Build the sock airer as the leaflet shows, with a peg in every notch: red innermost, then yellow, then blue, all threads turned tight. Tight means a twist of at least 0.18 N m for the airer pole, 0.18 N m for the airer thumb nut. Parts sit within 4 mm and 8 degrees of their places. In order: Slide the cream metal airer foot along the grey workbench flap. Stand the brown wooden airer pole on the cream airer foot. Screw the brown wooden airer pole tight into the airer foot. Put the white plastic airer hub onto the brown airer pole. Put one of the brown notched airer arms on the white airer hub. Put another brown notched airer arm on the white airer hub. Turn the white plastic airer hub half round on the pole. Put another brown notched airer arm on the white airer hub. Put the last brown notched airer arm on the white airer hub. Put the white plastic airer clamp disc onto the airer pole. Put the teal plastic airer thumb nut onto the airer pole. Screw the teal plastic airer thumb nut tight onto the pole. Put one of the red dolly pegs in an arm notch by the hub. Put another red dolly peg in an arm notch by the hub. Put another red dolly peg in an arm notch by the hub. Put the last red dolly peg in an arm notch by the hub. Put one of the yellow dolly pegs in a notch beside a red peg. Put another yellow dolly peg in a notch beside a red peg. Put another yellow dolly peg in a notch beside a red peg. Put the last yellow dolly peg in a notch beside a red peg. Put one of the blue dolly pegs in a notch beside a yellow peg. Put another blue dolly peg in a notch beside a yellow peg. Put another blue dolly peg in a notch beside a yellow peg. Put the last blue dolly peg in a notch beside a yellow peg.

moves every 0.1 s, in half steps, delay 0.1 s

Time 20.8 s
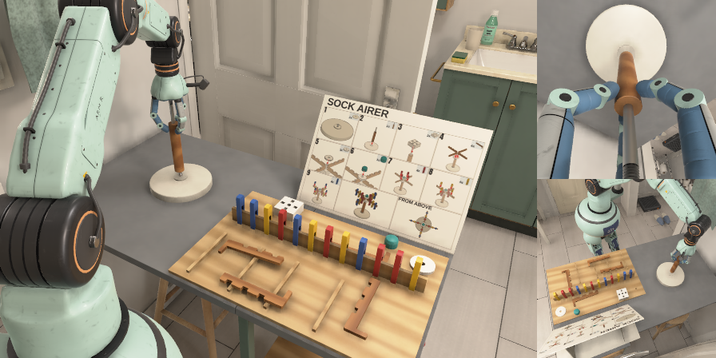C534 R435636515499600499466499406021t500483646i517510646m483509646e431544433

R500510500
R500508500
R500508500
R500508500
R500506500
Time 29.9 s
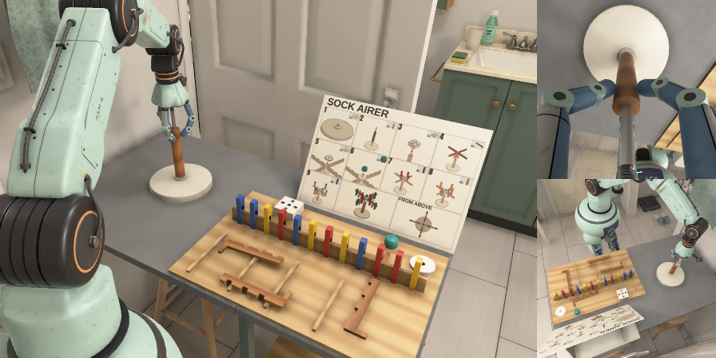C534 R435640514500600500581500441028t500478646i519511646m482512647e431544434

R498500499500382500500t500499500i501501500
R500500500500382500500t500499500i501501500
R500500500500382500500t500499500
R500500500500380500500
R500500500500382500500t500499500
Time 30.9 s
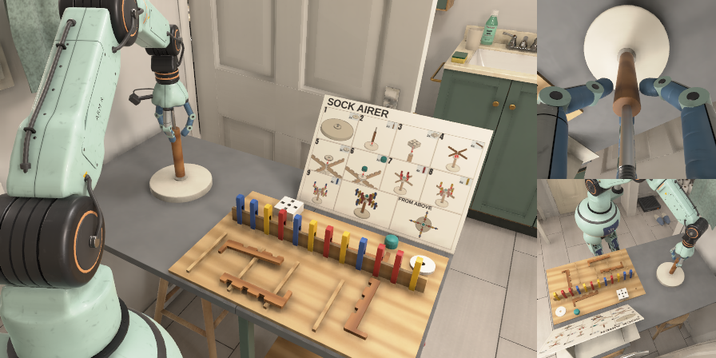C534 R435640514500600500497500600033t500475646i521512646m479513647e431544434

R500500500500382500500
R500500500500380500500
R500500500500382500500
R500500500500380500500
R500500500500380500500
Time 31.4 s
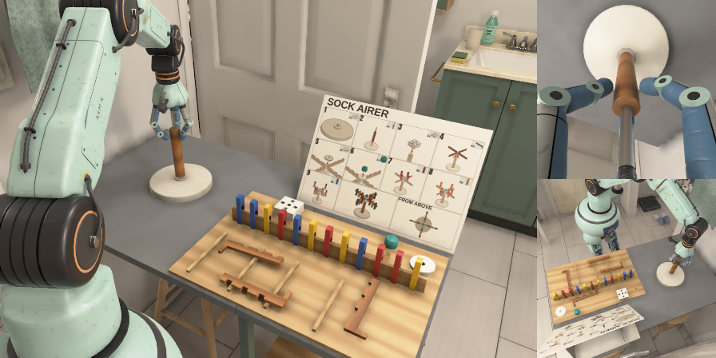C534 R435640514500600501409499541033t500475646i522512646m479513647e431544434

R500500500501382498500
R500500500501380498500
R500500500500384500500t500504500i496498500m504497500
R500500500500382500500
R500500500500388500500m504497500
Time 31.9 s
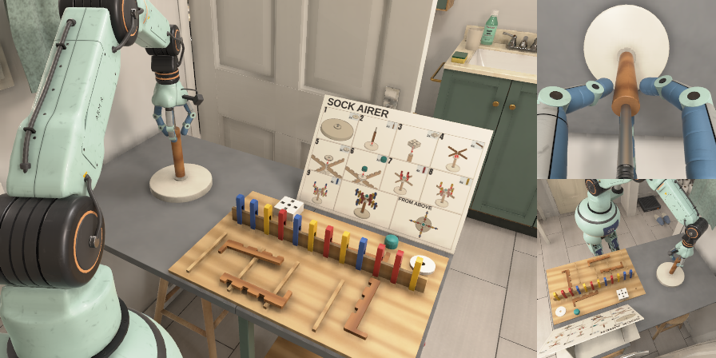C534 R435640514500600501423500436032t500476646i521512646m479512647e431544434

R500500500500432500500t500504500i496498500m505498500
Rt500502501m501500500
Rt500501500i499500500m502499499
Rt500506497i493495496m509495495
R500500500500508500500t500511494i487492492m516491491
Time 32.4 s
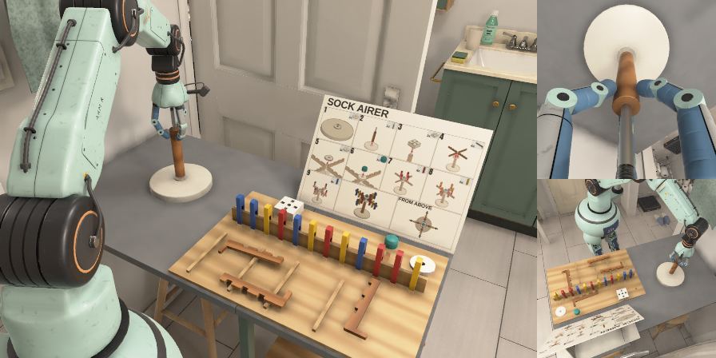C534 R435640514500600501466500406025t500479647i518510647m482510647e431544434

R500500500500550500500i487492493
R500500500500594500500
R500498500500614500500t500511495i486493493m515490492
R501498498500618500500t500512495i484492492m517489491
R501498498500620500500t500514493i482491490m518488489
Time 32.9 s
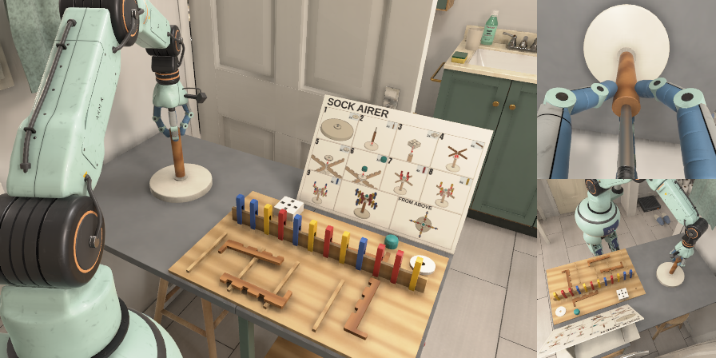C534 R435641514500600501420500440022t500480646i517509646m484510646e431544434

R500498500500620500500t500515493i482490490m519487489
R500498500500618500500
R501498498500616500500
R501498498500618500500
R501498498499620502500
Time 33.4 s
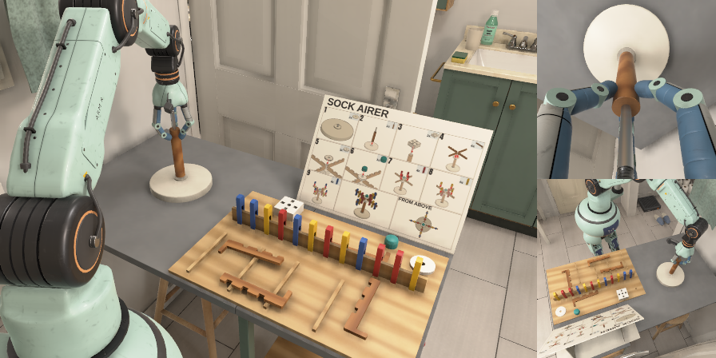C534 R435641514500600501411500545022t500481646i516509646m484509646e431544434

R501498498499620502500
R501498498500618500500
R499498497500620500500
R499498497500618500500
R501498498500616500500
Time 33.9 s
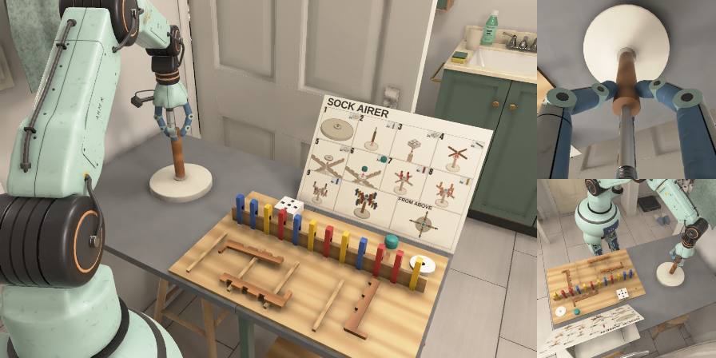C534 R435641514500600501503499600022t500481646i516509646m484510646e431544434

R498498499500616500500
R498498499500618500500
R499498497500620500500
R499498497502620501500
R500498500502620501500i481491489m518486488
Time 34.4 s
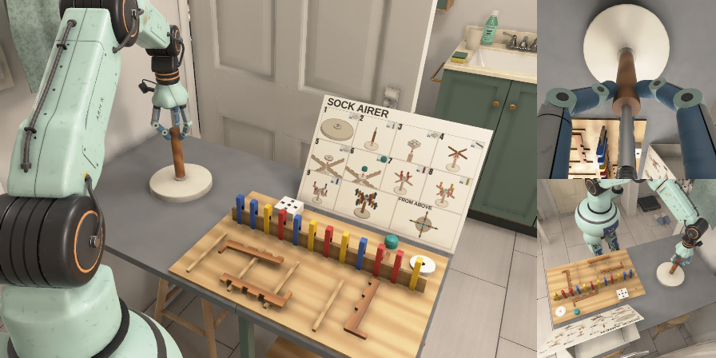C534 R435641514500600500591500542022t500481646i517509646m484510646e431544434

R500498500500618500500
R498498499500618500500t500511495i485493493m514489492
R498498499500620500500t500504499i495497498m505497498
R500498500500602500500t500499500i501500500m499501500
R500500500500520500500t500497500i503501500m497502500
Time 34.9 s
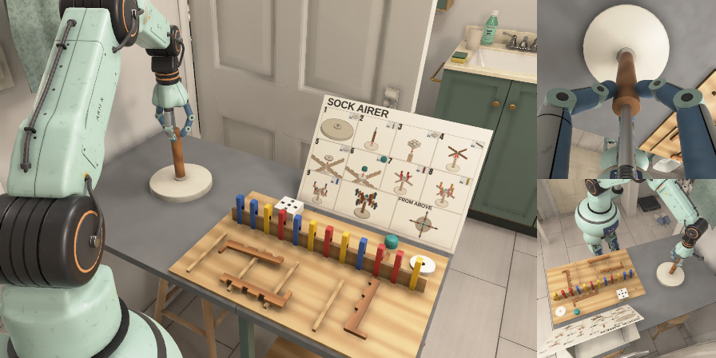C534 R435641514500600500578500437023t500480646i517509646m484510646e431544434

R500500500500430500500t500497500i503502500
R500500500500390500500
R500500500500380500500
R500500500500382500500i501501500m498501500
R500500500500380500500t500499500m498501500
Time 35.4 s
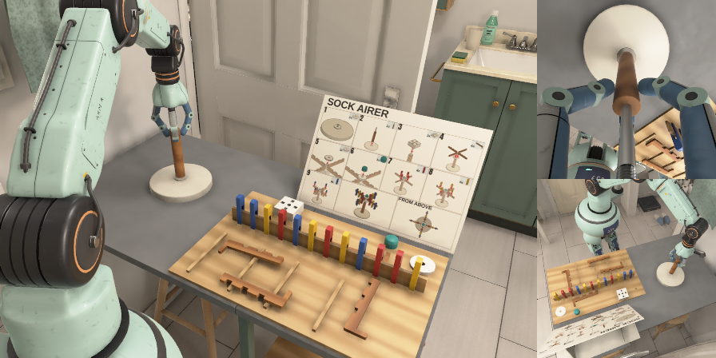C534 R435641514500600500598500481030t500477646i520511646m481512647e431544434

R500500500500382500500i501501500m498501500
R500500500500382500500t500499500
R500500500500382500500t500499500m499500500
R500500500500380500500
R500500500500382500500
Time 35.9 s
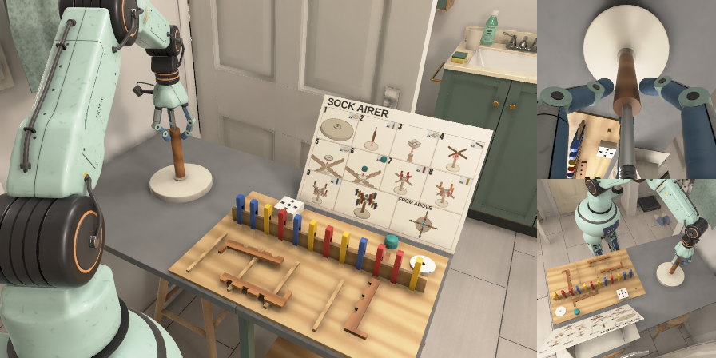C534 R435641514500600501559499581033t500476646i521512646m479513647e431544434

R500500500498382499500
R500500500498382499500
R500500500500382500500
R500500500500380500500
R500500500500382500500
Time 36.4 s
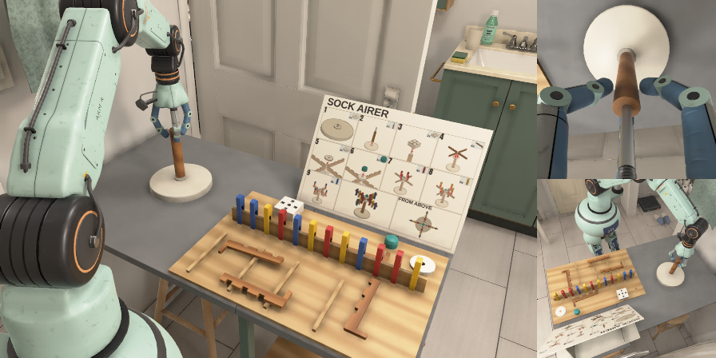C534 R435641514500600501454499589033t500475646i522512646m479512647e431544434

R500500500500384500500
R500500500500382500500
R500500500500380500500
R500500500500382500500
R500500500500382500500
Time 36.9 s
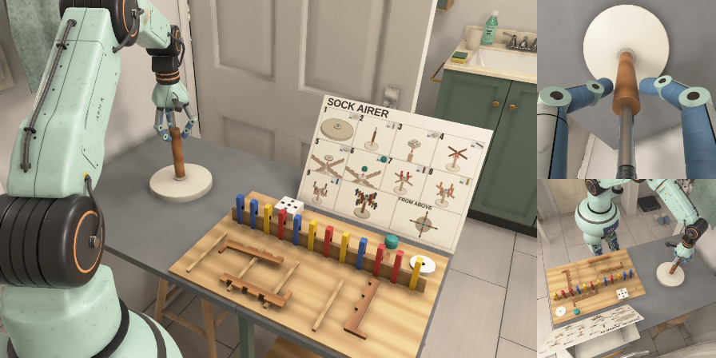C534 R435641514500600501400500497033t500475646i522512646m479512647e431544434

R500500500501380498500t500505500i496498500m504498500
R500500500501384498500
R498500499500390500500m504498500
R500500500500432500500t500505500i496498500m504497500
R500500500500474500500t500500499i496498500m504497500
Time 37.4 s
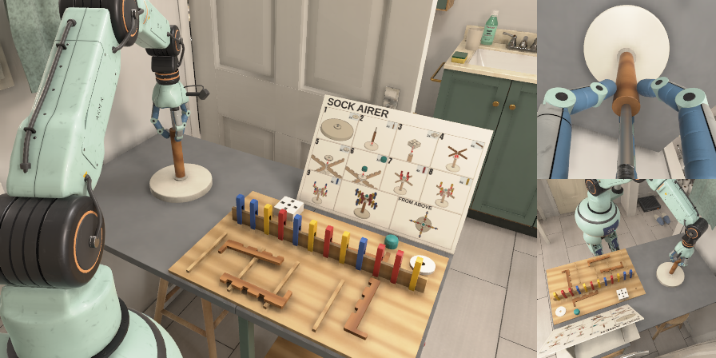C534 R435641514500600501456500410026t500479647i518511646m482511647e431544434

Rt500501499i499499499m502499499
Rt500507497i492495496m509495495
R500500500500508500500t500514494i485491491m516492490
R500500500500550500500t500518492i480489488m520489488
R501500498500594500500
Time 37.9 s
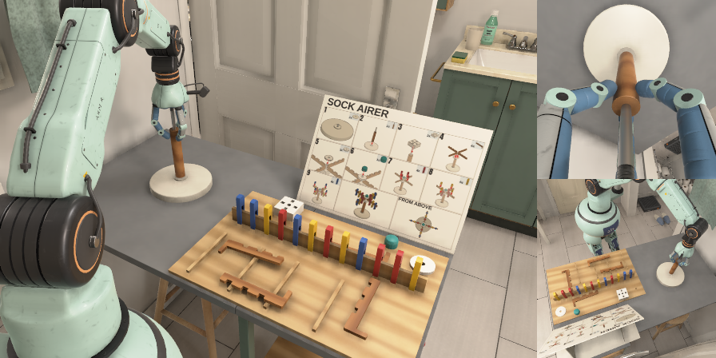C534 R435641514500600500464500407023t500480646i517510646m484509646e431544434

R501498498500616500500t500516493i481489489
R501498498500618500500
R501498498500620500500
R501498498500620500500
R501498498500620500500
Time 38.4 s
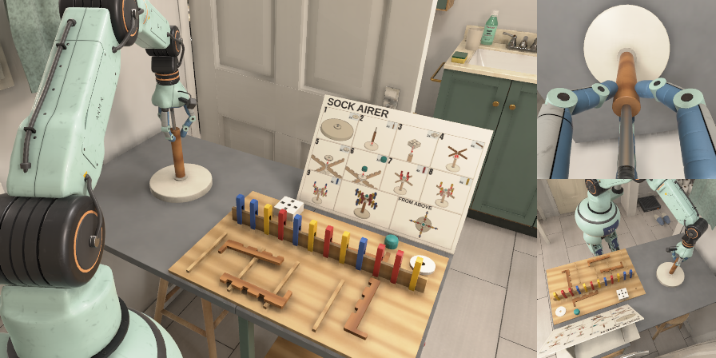C534 R435641514500600501402500480022t500481646i516509646m484510646e431544434

R498498499500618500500
R498498499499618502500
R501498498499618502500
R501500498500618500500
R498500499500620500500
